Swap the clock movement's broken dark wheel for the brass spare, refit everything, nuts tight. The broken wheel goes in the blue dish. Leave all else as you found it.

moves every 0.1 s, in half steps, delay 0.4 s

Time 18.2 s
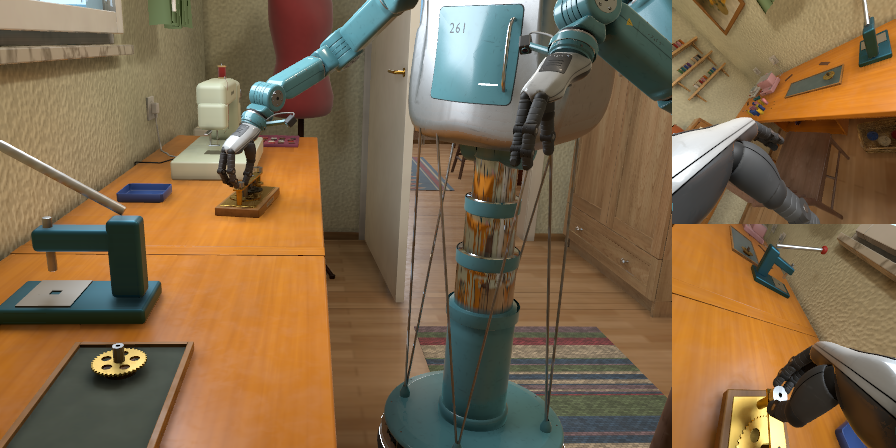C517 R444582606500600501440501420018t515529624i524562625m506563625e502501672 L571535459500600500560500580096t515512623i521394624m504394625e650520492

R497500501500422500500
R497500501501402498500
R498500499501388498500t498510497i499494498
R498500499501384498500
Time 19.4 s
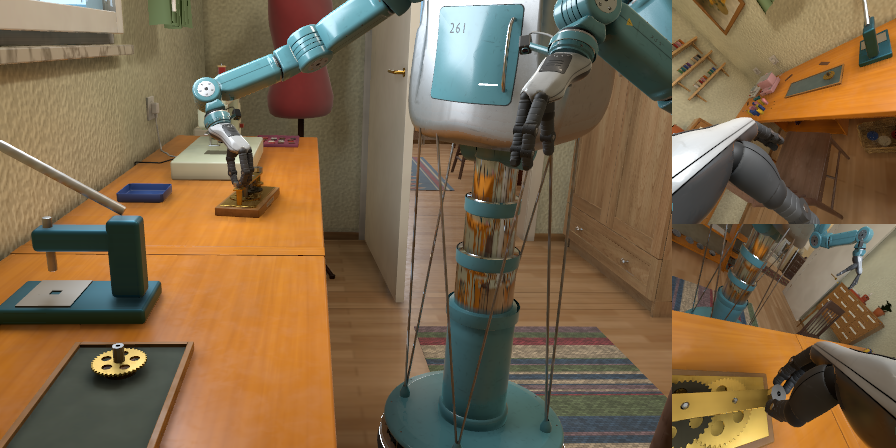C517 R444581607500600500568500427021t517528624i524565626m506564625e485505641 L571535459500600500560500580096t515512623i521394624m504394625e650520492

R500498500497602501500m501503500
R500498500497592501500t499499500
R501498498497584501500i500500499
R503500499497574501500
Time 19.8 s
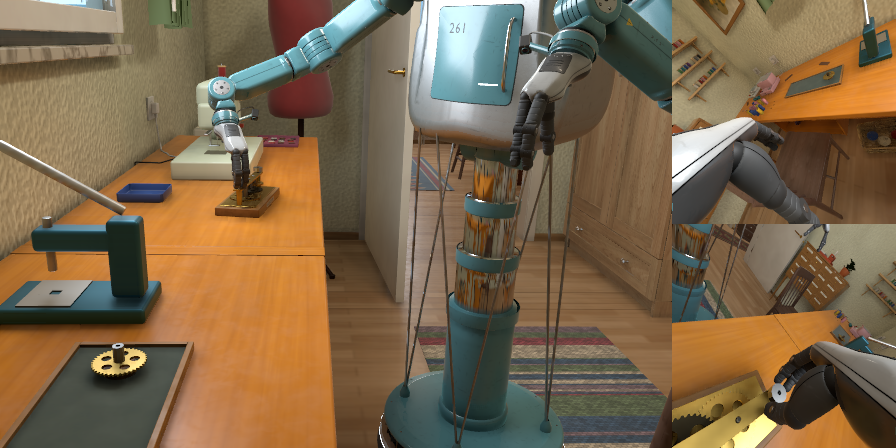C517 R444582607500600502517502402031t516524624i524570626m506569625e493505659 L571535459500600500560500580096t515512623i521394624m504394625e650520492

R503500497497566501500e522496525
R502498495497562501500e542532514
R502500496498568499500
R500500500500580500500
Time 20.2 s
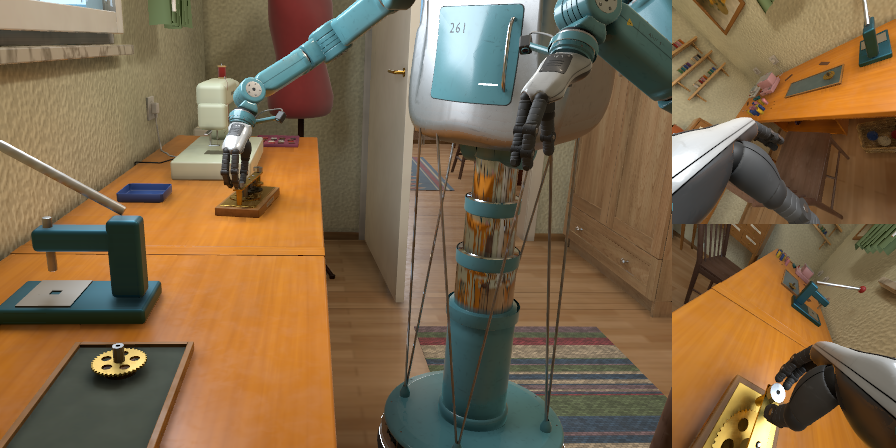C517 R444582607500600502458502409033t516523624i524571625m507570625e498498671 L571535459500600500560500580096t515512623i521394624m504394625e650520492

R497500503501590503500
R497500503501598503500
R498500504502606501500
R500500500502608501500
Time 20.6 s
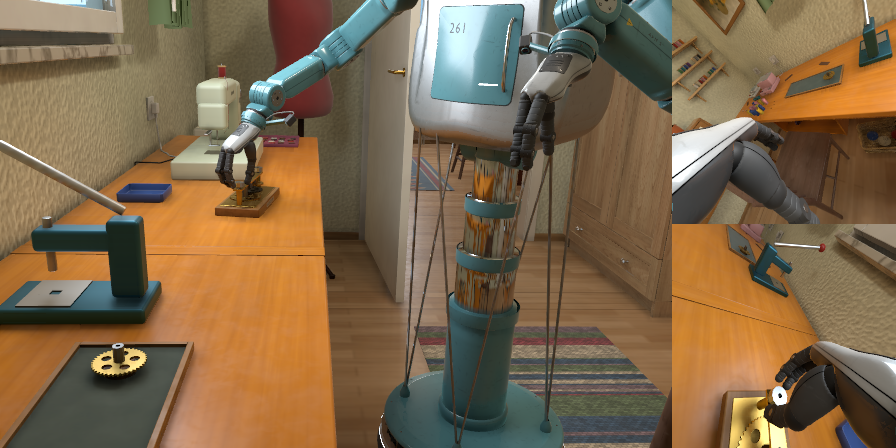C517 R445582606501600500420501440033t516523624i524571625m507570625e509508671 L571535459500600500560500580096t515512623i521394624m504394625e650520492

R501500498502608501500
R501502498502608501500
R501502498502608501500
R502502496503608499500
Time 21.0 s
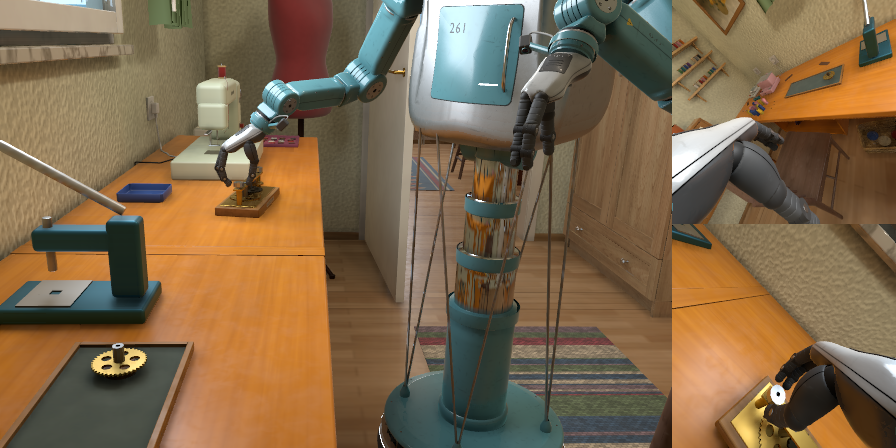C517 R444581607500600500400500508033t516523624i524571625m507570625e523528654 L571535459500600500560500580096t515512623i521394624m504394625e650520492

R500500496501608498500e455492384
R501500494501606498500
R502500496501606498500
R502500495501606498500
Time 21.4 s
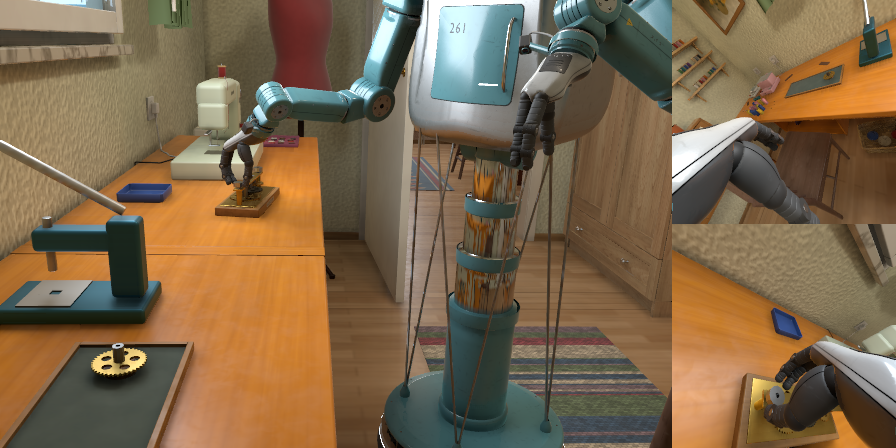C517 R444581607499600500434500575033t516523624i524571625m507570625e523534628 L571535459500600500560500580096t515512623i521394624m504394625e650520492

R501498494500606500500
R500498496500606500500
R501498498501598498500
R501498498501560498500
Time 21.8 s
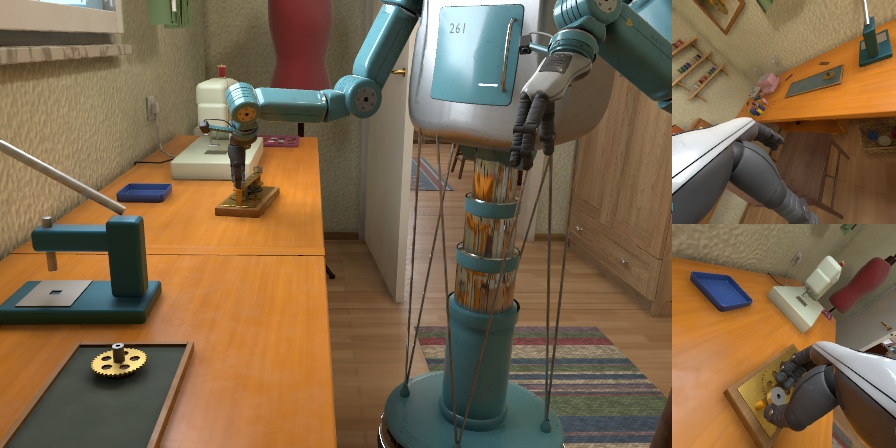C517 R444582607499600500505500600033t516523624i524571625m507570625e511528609 L571535459500600500560500580096t515512623i521394624m504394625e650520492

R501498498500522500500
hold
hold
Ri500501500
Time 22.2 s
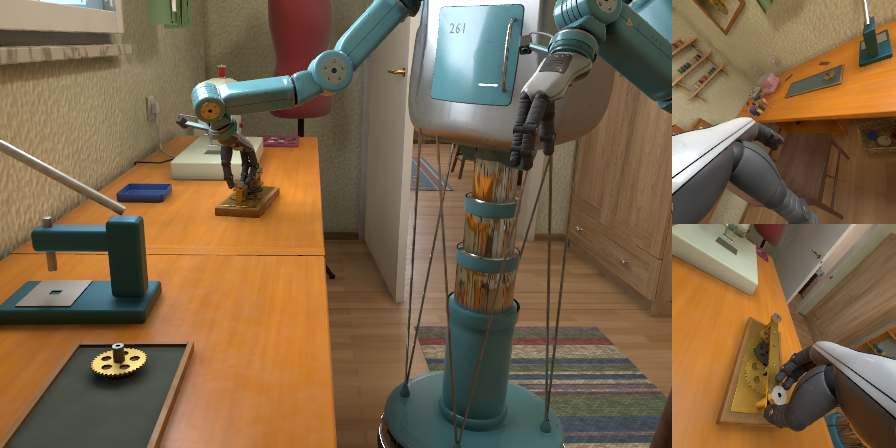C517 R444581607500600501563500577033t516523624i524571625m507570625e496515601 L571535459500600500560500580096t515512623i521394624m504394625e650520492

Rt500505500i500496500m500495500
hold
Rm500495500
Rt499504500i500496500m500495500
Rt499499500m500495500
